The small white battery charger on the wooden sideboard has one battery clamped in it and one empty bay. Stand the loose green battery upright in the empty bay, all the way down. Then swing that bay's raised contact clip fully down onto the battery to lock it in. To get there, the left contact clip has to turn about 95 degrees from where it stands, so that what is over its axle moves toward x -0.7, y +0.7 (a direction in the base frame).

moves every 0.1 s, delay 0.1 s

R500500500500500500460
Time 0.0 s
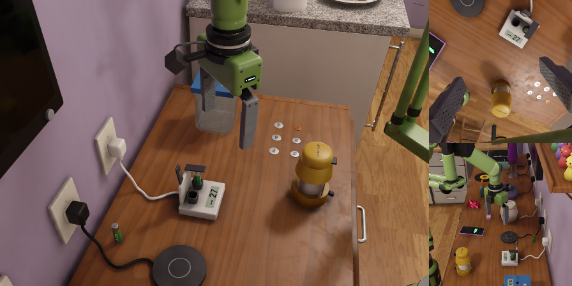C542 R505608384500600500448500585104

R494505498499502501460
R484513495499504502460
R472522491498507504460
R463530488497509505460
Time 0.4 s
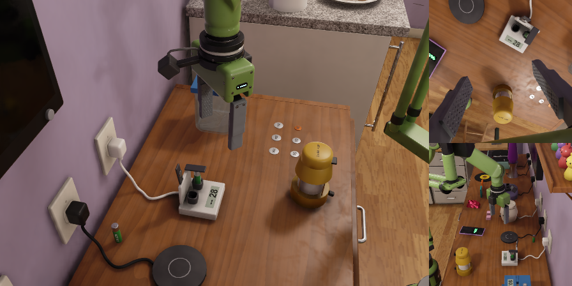C542 R500612383498600499451500587077

R457534486497510507466
R455536486497511507500
R454536486497511508500
R454536486497511508500
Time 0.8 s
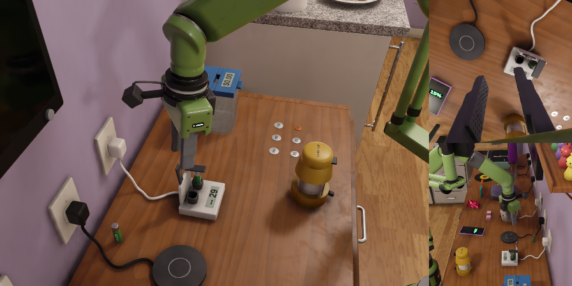C542 R483626377489599496464500593036

R454536486498512508500
R454537486498512508500
R457538488498511508500
R462540491498510508500
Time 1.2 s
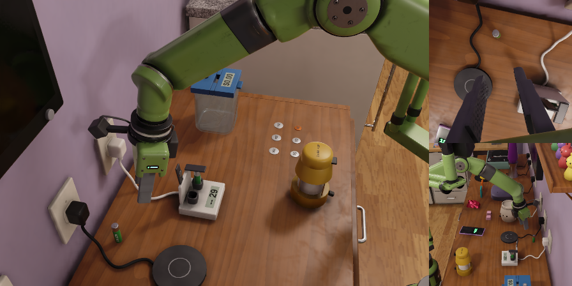C542 R464641372478597495480500598036

R471536494499509507500
R481529497500507505500
R490518499500504504500
hold
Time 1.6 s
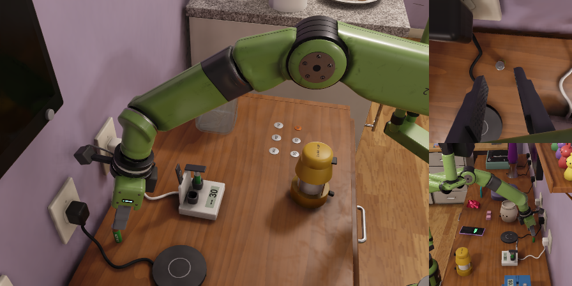C542 R454655370470595497491500600036

hold
R500499501500500500500
hold
R500500500
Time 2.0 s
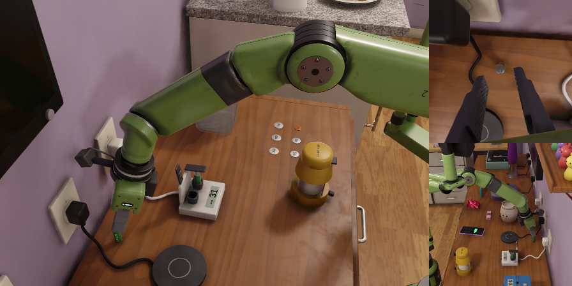C542 R454655370469595497492500600036

R499502500
R497508500
R495514500
R494519499
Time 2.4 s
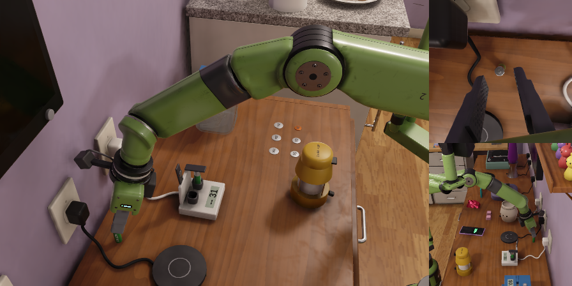C542 R453657370469595497492500600036

R494520499
R494518500
R496513500
R498507500
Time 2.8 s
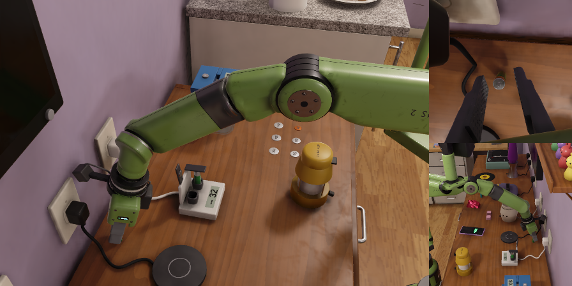C542 R451665370469595497492500600036

hold
hold
R500500500500500500464
hold
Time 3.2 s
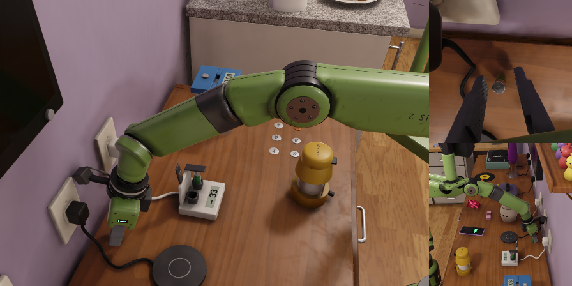C542 R450666370469595497492500600036

hold
hold
hold
hold
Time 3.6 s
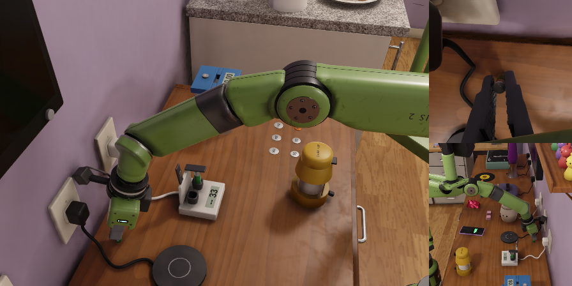C542 R450666370469595497492500600014

hold
hold
hold
hold
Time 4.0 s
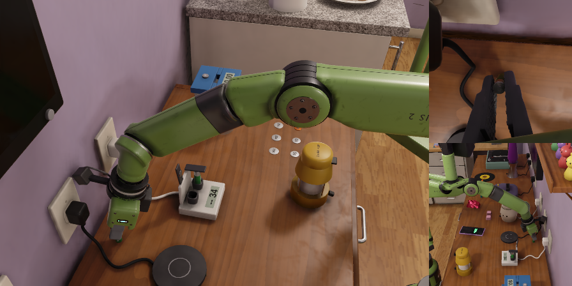C542 R450666370469595497492500600013

R499488500500502500500
R501474501500504500500
R510462502500506500500
R523462504500507499500
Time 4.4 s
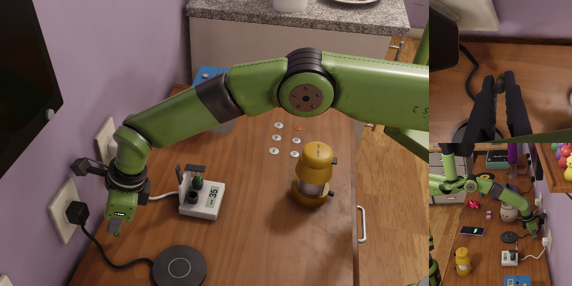C542 R451659370469595498495500600013

R538472507500507499500
R550487509500508499500
R557497510500508499500
R557500512500508499500
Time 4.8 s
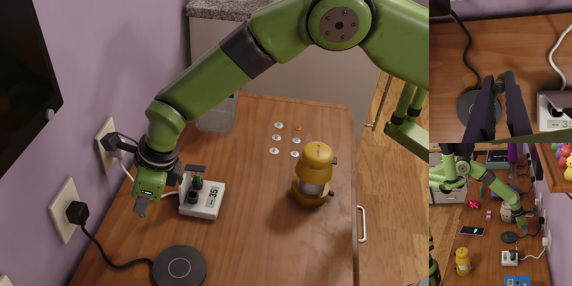C542 R467650373469595502506500600013

R553501517500508498500
R545501524500508498500
R525501532500507499500
R506503537500506499500
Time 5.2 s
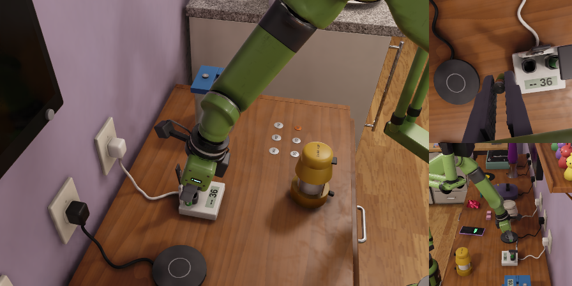C542 R487649380470595505517500599013

R497508528500505499500
R497512515
R499510505501502500500
hold
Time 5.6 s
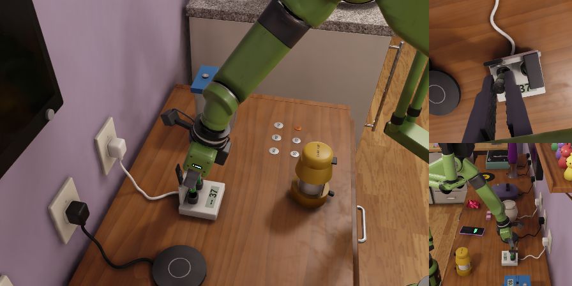C542 R486653390472596507523500597013

R500501500500500500500
R500500500
hold
hold
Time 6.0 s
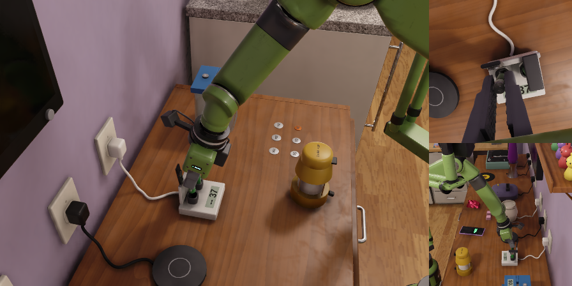C542 R486653390472596507523500597013

R500503500
R500506500
R500510500
R500512500
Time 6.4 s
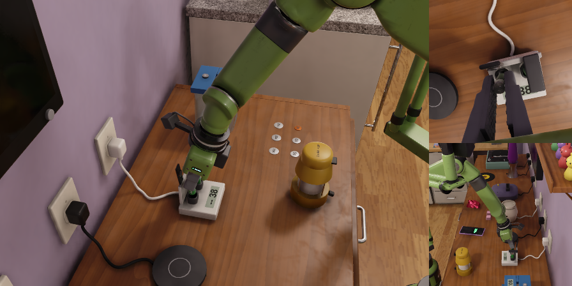C542 R486655390472596507523500597013

R500513500
R500512500
R500511499
R500510499
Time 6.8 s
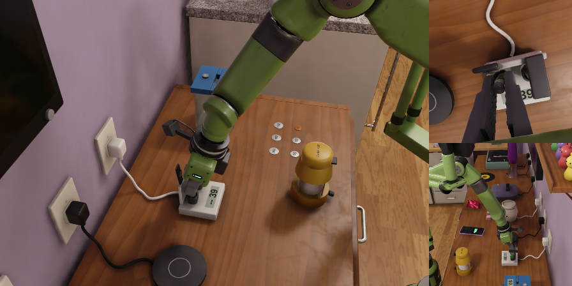C542 R486659391471596507523500597013

R500509500
R500508500
hold
hold
